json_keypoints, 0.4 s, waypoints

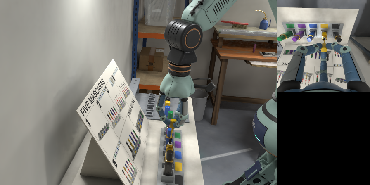R 404 277 165, 0 0 -100, 47 88 0, 13, tips 0 -13 146, 13 8 146, -13 7 146. Base. Camera 430 977 559, 10 -91 -41, -99 -13 4
{"arm": {"points": [403.6, 277.1, 284.7, 396.4, 262.0, 164.7, 411.9, 291.1, 164.6], "thumb": [0.0, -13.5, 146.4], "index": [12.6, 7.8, 146.0], "middle": [-13.4, 7.4, 146.1]}, "base": [0.0, 0.0, 0.000]}

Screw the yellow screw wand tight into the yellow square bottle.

{"arm": {"points": [406.8, 276.9, 269.0, 409.1, 266.0, 149.1, 405.2, 285.6, 148.9], "thumb": [0.0, -2.5, 140.4], "index": [-1.4, 0.8, 138.0], "middle": [1.6, -0.6, 137.1]}, "base": [-0.1, 0.0, 0.000]}
